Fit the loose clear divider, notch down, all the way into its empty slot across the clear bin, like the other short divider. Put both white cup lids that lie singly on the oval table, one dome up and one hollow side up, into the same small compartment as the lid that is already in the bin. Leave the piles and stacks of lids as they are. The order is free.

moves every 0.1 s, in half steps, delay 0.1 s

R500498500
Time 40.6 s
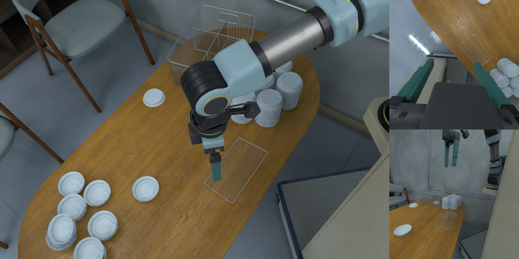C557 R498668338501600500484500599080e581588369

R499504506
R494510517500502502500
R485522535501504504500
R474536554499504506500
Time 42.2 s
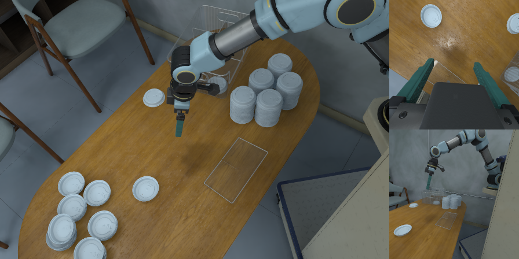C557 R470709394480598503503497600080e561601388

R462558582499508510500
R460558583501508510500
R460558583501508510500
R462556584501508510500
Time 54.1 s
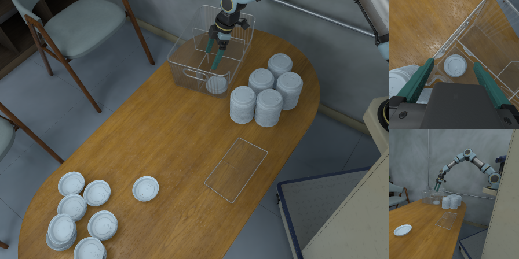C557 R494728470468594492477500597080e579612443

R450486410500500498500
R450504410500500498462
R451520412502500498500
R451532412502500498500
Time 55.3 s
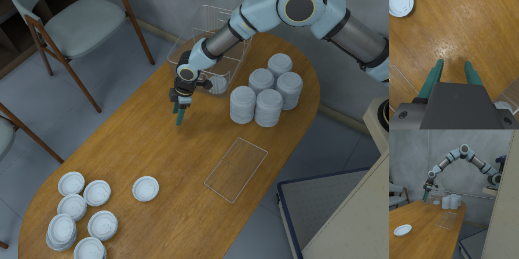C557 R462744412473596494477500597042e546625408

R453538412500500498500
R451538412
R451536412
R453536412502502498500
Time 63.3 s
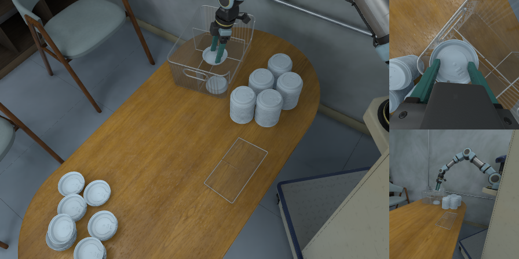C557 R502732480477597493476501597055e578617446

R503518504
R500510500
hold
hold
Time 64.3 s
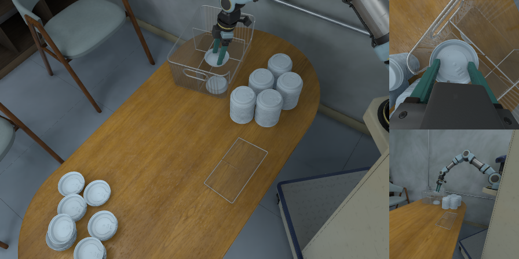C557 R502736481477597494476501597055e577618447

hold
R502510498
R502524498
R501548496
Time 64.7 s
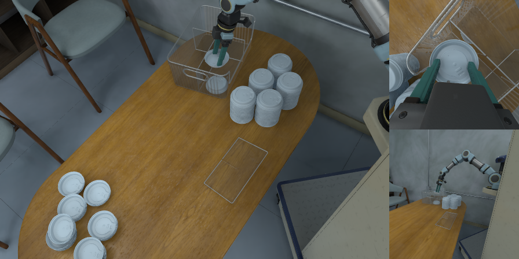C557 R502739481477597494476501597055e577620447

R499566496
R499574494502500502500
R499572494
R499566492
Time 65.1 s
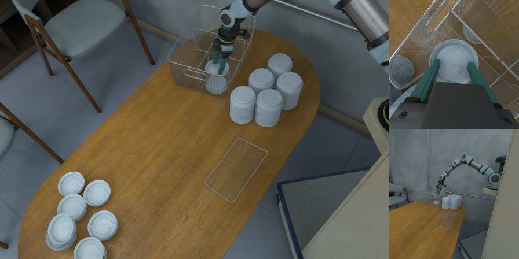C557 R502754479476597495476500597055e573628451

R499556494
R499540496
R499528496
R499518496
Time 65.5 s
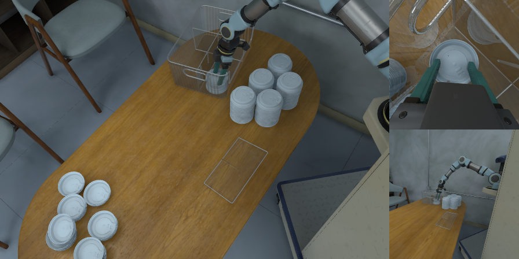C557 R502764478476597495476500597055e570635453

R500510498
hold
hold
R502498500500500500490
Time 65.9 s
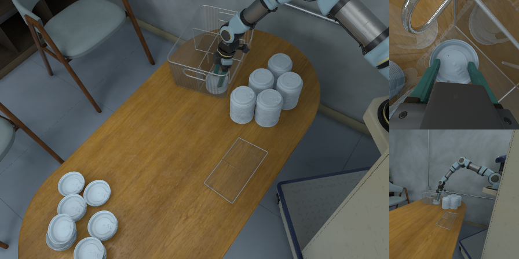C557 R502766478476597495476500597055e569636453

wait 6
R500498500
hold
hold
hold
R500490500e500492500
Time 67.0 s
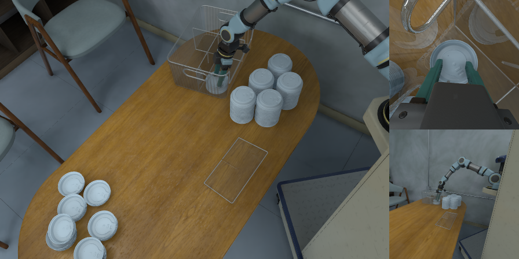C557 R502766478476597495476500597045e569636453

R500476500e500478500
R500460500e500464500
R502450500e502454498
R502446500e502452498
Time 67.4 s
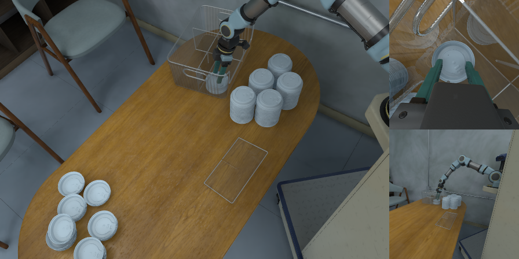C557 R502758479476597495476500597045e570629453

R502454500e500456498
R500456500e500458500
R500456498e500460500
R500458500e500462500
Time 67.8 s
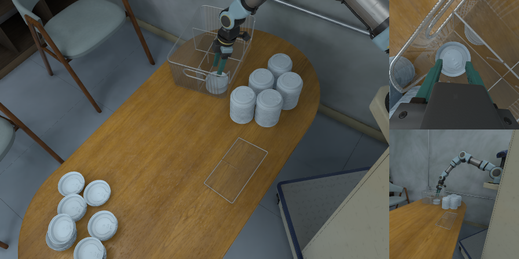C557 R502748479476597495476500597045e570619452

R502462500e498464500
R502462500e500462500
R502466498e498466502
R500478498e497476505
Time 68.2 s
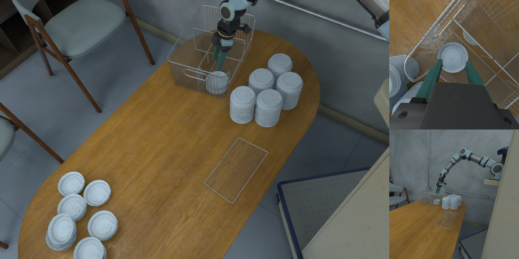C557 R502740478476597495476500597045e570611453

Re498490502
R500498500
hold
hold
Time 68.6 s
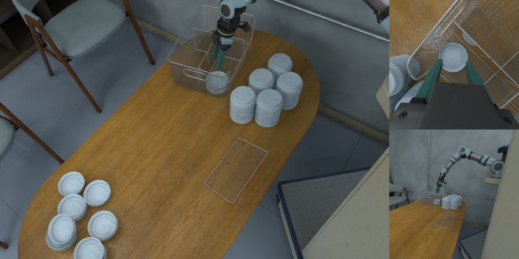C557 R502739479476597495476500597045e569610453

hold
R504488501
R506478501
R506468489500504498500
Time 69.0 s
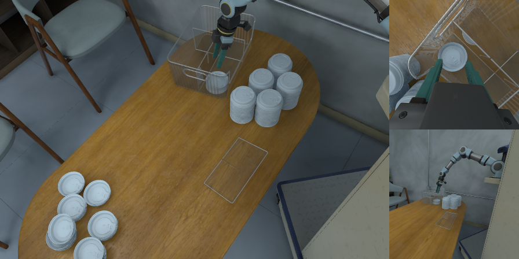C557 R502737479476597495476500597045e570608453

R508462473499510496500
R510460446499516496500
R511464424499522494500
R511468407497524492500
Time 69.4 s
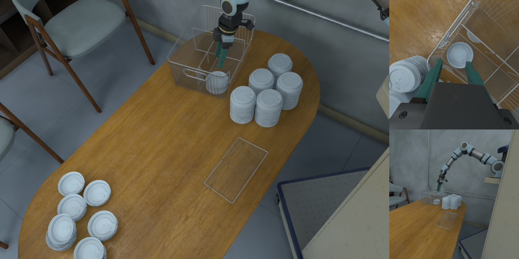C557 R504730468479598497488501599045e568598443

R512472401497526492500
R511478399499526492500
R509488398499526492515
R510506402497524492500
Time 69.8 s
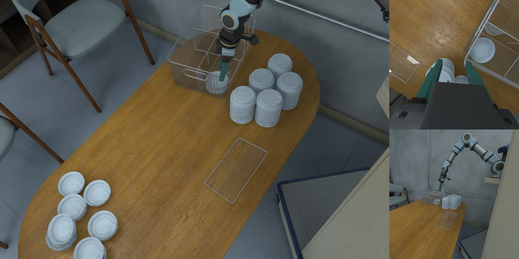C557 R506725446484599499508502600047e563588426

R509526408497524492500
R509542410499524492500
R509552410499522492500
R509556410497522494500
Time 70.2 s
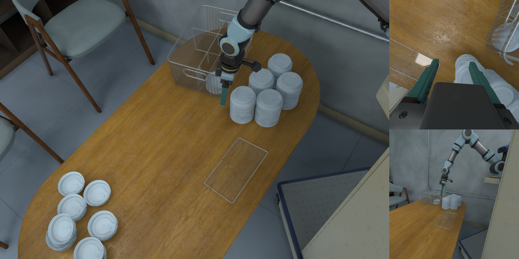C557 R508734426490599500525502597060e553590411

R509556412497522494500
R509556412499522494500
R509556412499522494500
R509556410499522492500
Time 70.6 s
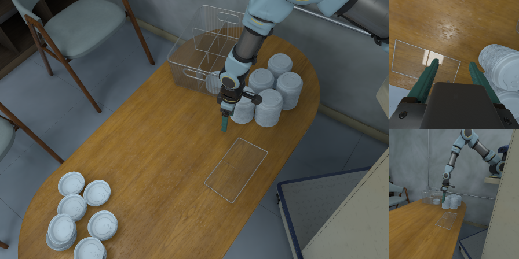C557 R510746407494600501541502591060e544598397

R509556412497522492500
R508552418497520494500
R508544430499518496500
R507532448499514496500
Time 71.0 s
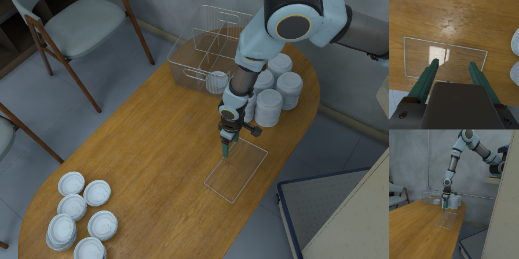C557 R512758390499600500555500583060e538608382

R503518467498508498500
R502506486
R501500496
R500500500500500500500
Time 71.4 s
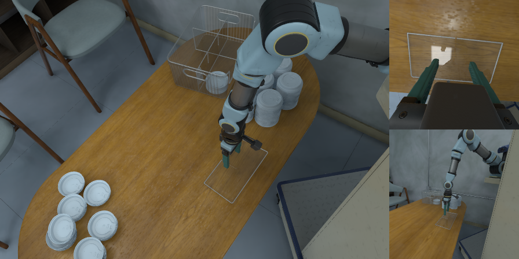C557 R513761385500600500558500581060e537610379

hold
R502500500
R502510500
R504524499
